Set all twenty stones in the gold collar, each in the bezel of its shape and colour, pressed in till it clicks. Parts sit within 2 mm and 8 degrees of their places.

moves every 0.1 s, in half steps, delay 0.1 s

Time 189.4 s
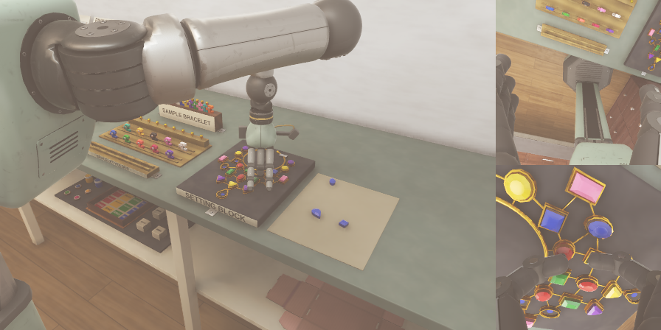C532 R506640455499599489495489401018t500481629i523601631m500517631r477603629e534535403 L408525505500600500594500466126t500576645i523426647m500426647r477426647e360464446

R500522502t500499501
R500522500
R500518496t500496505
Rt500494507
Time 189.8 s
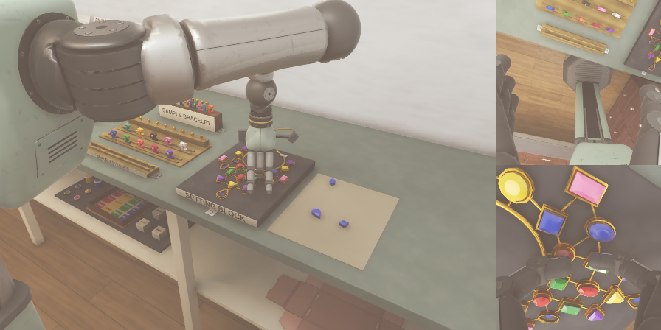C532 R506641456499600490495490401014t500486624i523601631m500517631r477603629e534536403 L408525505501600500594499466126t500576645i523426647m500426647r477426647e360465446

Rt500492508
Rt500491509
R500504494t500486509m500504500
R502486494t500483510m500505500
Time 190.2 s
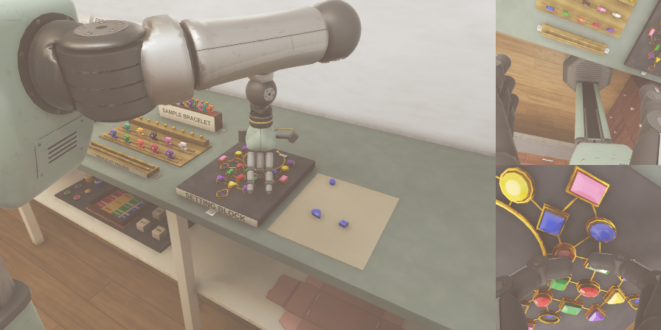C532 R506641456499600490495490401015t500485625i523601631m500517631r477603629e534536403 L408525505501600500594499466126t500576645i523426647m500426647r477426647e360465446

R514476497t500482509m500504500
R534476500t500485506
R558482500500502498500t500497500e507486486
R580492501502504498500t500505496e511490479
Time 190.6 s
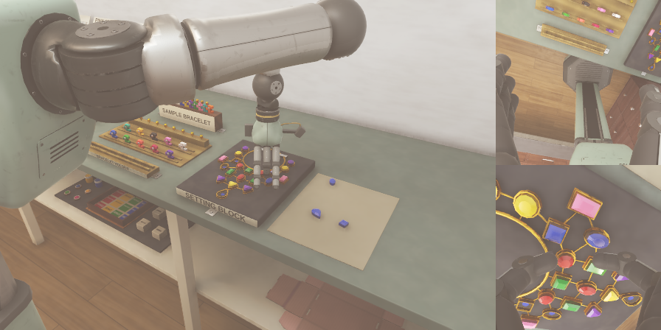C532 R514637456500599489495489401036t500468634i523601631m500521631r477603629e536533400 L408525505500600500594499466126t500576645i523426647m500426647r477426647e360465446

R594500502504506500500t500508495e507498484
R600506502504506500500
R602510502502504500500t500504498
R600514502502504498500
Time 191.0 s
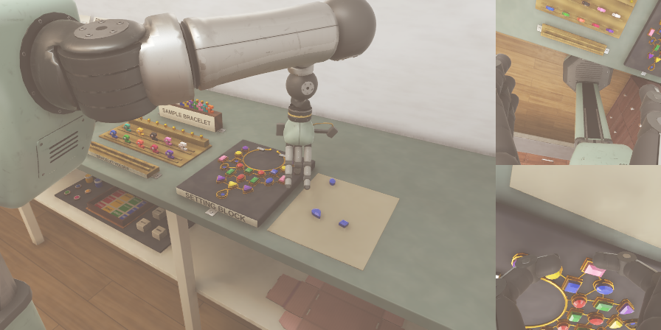C532 R536638457499600491491491401029t500475629i523601631m500521631r477603629e537534396 L408525505500600500594500466126t500576645i523426647m500426647r477426647e360464446

R590516502504506498500
R578518501
R558520500502504498500
R532522502
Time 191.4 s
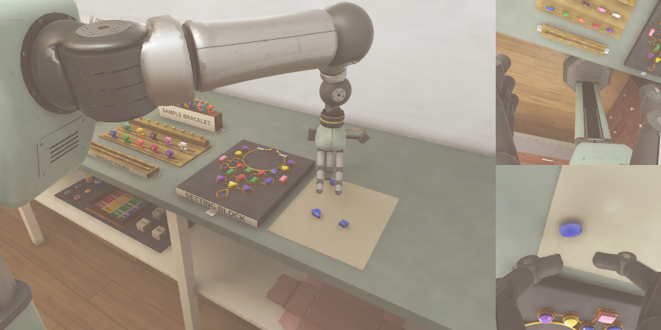C532 R553642458499600493488493401028t500476629i523601631m500521631r477603629e537536397 L408525505500600500594500466126t500576645i523426647m500426647r477426647e359464446

R512518501502502498500
R502506500
hold
hold
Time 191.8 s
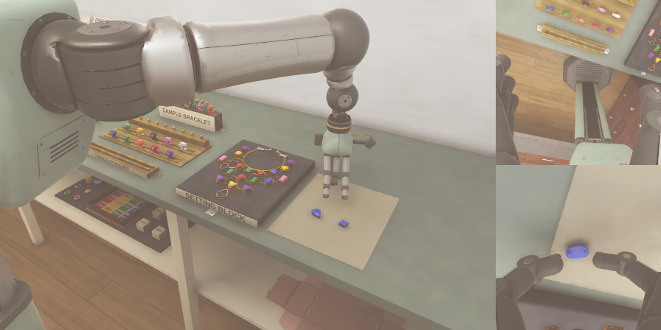C532 R556646458499600494487494401028t500476629i523601631m500521631r477603629e536538399 L408525505500600500594500466126t500576645i523426647m500426647r477426647e359464446

hold
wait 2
R496496498
R494496498
hold
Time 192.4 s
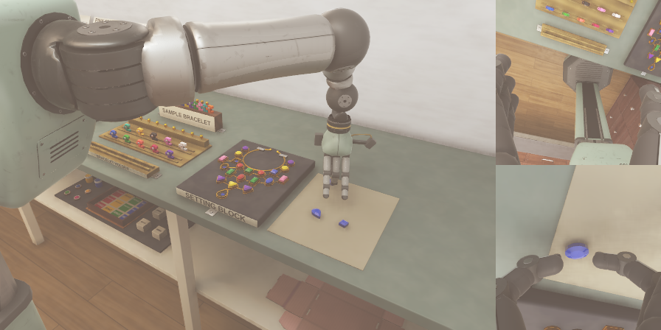C532 R556645458500600494486494401028t500476629i523601631m500521631r477603629e536538399 L408525505500600500594500466126t500576645i523426647m500426647r477426647e359464446

hold
hold
R498502500
R498506500
R498508498
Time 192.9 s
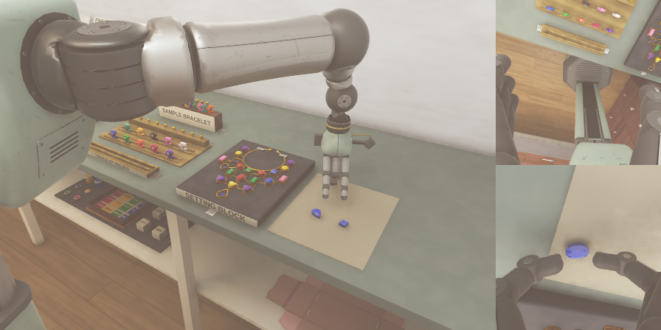C532 R556646458499600494487494401028t500476629i523601631m500521631r477603629e536539399 L408525505500600500594500466126t500576645i523426647m500426647r477426647e359464446

R498508498
R498506498
R498502498
hold
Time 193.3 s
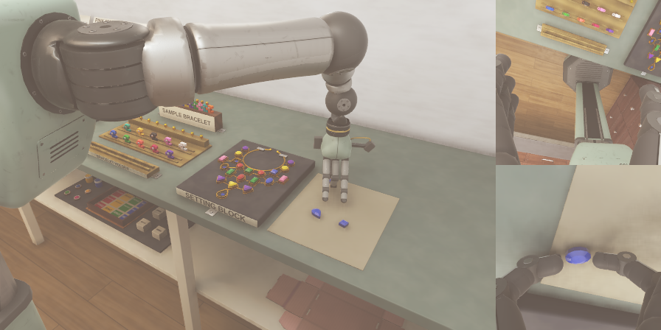C532 R556648458499600494486494401028t500476629i523601631m500521631r477603629e536540400 L408525505500600500594500466126t500576645i523426647m500426647r477426647e359464446

hold
Ri500502498m500498500
Rt500504500m500495500
R498498498m500495500
Rt500504500m500495500
Rt500504500
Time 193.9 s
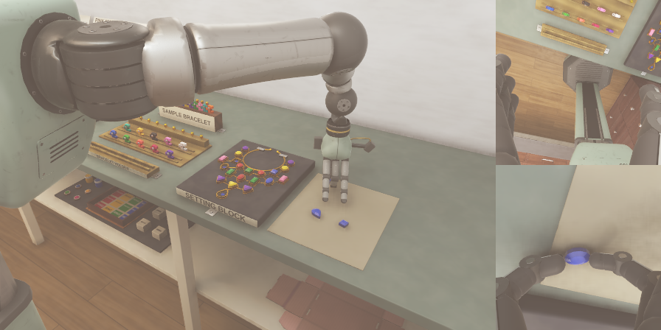C532 R556648458499600494486494401021t500479629i523600631m500517631r477603629e536540400 L408525505500600500594500466126t500576645i523426647m500426647r477426647e359464446

Rt500499499m500498499
Rt500501499i500500499m500496498r500497503
Ri500498502r500495505
R498498498t500502499i500497503m500496498r500494505
R496490498i500498502
